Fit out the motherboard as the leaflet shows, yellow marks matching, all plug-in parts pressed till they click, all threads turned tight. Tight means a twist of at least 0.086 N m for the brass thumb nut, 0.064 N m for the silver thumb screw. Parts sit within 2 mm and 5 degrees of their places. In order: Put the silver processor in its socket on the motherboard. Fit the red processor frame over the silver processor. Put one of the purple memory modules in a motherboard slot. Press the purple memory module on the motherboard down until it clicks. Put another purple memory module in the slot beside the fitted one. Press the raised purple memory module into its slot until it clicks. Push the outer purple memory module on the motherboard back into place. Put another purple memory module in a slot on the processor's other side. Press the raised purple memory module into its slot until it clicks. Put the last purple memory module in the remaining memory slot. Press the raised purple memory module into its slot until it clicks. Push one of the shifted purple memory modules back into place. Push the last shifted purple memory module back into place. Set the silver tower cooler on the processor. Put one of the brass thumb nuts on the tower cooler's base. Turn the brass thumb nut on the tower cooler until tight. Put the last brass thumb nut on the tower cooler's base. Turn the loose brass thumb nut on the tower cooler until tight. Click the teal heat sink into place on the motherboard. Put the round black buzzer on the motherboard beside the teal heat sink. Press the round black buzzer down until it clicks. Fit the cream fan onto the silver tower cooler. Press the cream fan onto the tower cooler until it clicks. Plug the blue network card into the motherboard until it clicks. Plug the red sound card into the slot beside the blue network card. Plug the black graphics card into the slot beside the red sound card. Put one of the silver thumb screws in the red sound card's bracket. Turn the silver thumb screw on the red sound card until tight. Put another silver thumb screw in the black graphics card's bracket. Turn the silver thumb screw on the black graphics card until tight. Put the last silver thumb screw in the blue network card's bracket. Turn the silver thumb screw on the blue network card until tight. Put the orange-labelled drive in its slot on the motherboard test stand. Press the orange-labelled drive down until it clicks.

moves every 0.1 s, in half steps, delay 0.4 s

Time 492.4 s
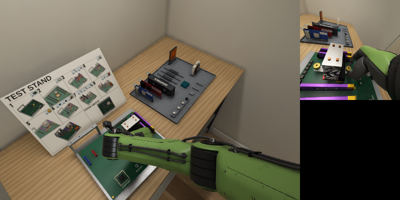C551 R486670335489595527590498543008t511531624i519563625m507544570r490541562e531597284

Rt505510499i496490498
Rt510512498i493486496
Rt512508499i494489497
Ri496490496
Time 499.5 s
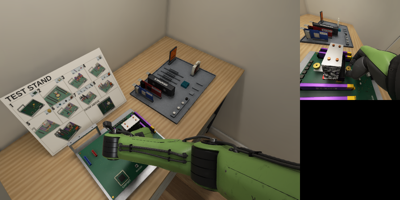C551 R486670335489595527590498544004t515533624i516560626m507544564r490542557e532597284

hold
Rt501509497i502491497m500500501r500500501
Rt500497500i500503500m500500502r500499502
Rt499495500i501505500m500500503
Rt495497500i504503500r500499502
Rt491501500i509499500m500500502r500500502
Rt488505500i511495500m500500502r500500502
Rt491507500i508494500r500500502
Rt498508500i502493499m500500502
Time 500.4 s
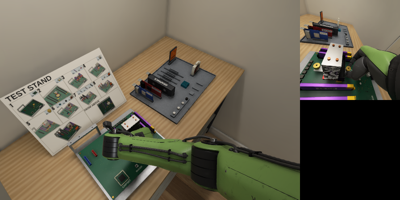C551 R486670335489595527590498544010t514529624i516564626m507545565r490541558e532597284

Rt506511499i496489498r500500501
Rt511513498i494486496r500500501
Rt511507499i494489497
Rt511507499i495490496
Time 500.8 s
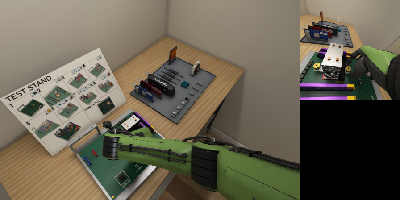C551 R486670335489595527590498544003t502534624i528559626m507545567r490541561e532597284

Rt511507498
Ri496489495m500500501
Rt511508497
Rt512509497i496488495r500500501
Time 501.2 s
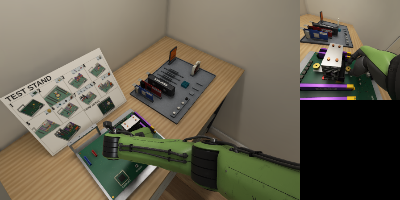C551 R486670335489595527590498544000t505539624i525557627m507545569r490541562e532597284

Rt512509497i496488495
Ri496488495
Rt512510497
Rt506495501i499502500
Rt504492501i500505500
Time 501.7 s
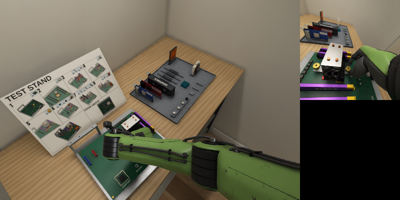C551 R487670335489596527590498544000t506538623i522558626m507545569r490541562e532597284

Rt504492501i501506500
Rt500496500i503503500
Rt494500500i506499500
Rt491504500i509496500
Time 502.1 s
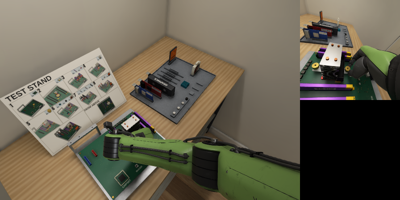C551 R487670335489596527590498544000t508537623i517559626m507545569r490541563e532598284

Rt491505500i508494500
Rt497507500i504494500
Rt504509499i498491498
Rt510512498i494487496
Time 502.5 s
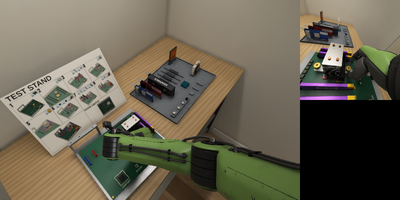C551 R486670335488595527590498544010t509530624i521564626m507545569r490541563e531597284

Rt510512498i493486495
Rt511507499i495490496
hold
Ri496490496
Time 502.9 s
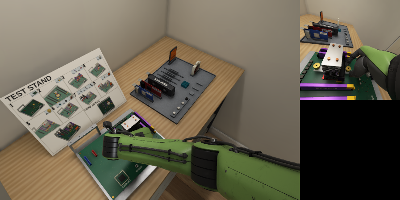C551 R486670335489595527590498544000t503537624i528557626m507545569r490541563e532597284

hold
Rt511507498i496489496
Rt511508498
Ri497489496
Rt511508498
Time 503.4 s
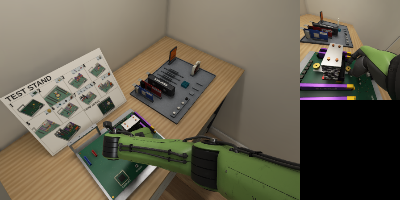C551 R486670335489595527590498544000t506539624i524558626m507545569r490541563e532597284

Ri497488495
Rt501495500i500502499
Rt500493501i502504500
Rt499494501
Rt497497501i503500500
Rt496501500i504498500
Rt496503500i505497500
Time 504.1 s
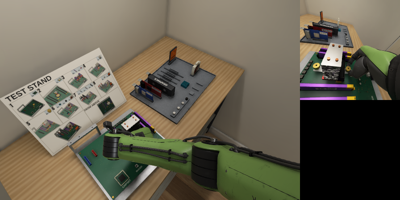C551 R486670335489595527590498544001t506536623i522560626m507545569r490541563e532597284

Rt498505500i503496500
Rt503507499i499493498
Rt508511499i494488497
Rt511512497i493486495
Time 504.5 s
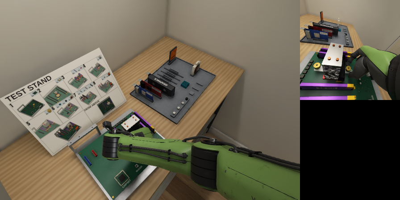C551 R486670335488595527590498544005t503532624i527561626m507545569r490541563e531597284

Rt511507499i494489496
Rt511506499i495490496
hold
Ri497490496
